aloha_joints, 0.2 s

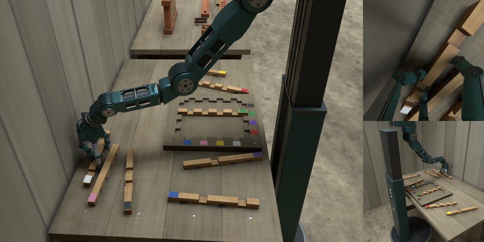R joints -15 33 51 -16 -41 -157, 627 123 9, 8 0 -100, -100 0 -8, 74, tips 0 -3 149, 58 33 155, -57 33 154. Torso joints 761. Base. Camera 187 1084 890, 9 -80 -60, -100 -8 -4
[-0.260, 0.583, 0.882, -0.273, -0.717, -2.746, 0.50, 0.000, -0.003, 0.149, 0.058, 0.033, 0.155, -0.057, 0.033, 0.154, 0.761, 0.000, 0.000, 0.000]

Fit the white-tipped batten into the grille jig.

[-0.261, 0.562, 1.012, -0.245, -0.820, -2.785, 0.40, 0.000, 0.005, 0.144, 0.053, 0.029, 0.155, -0.052, 0.029, 0.155, 0.761, 0.000, 0.000, 0.000]
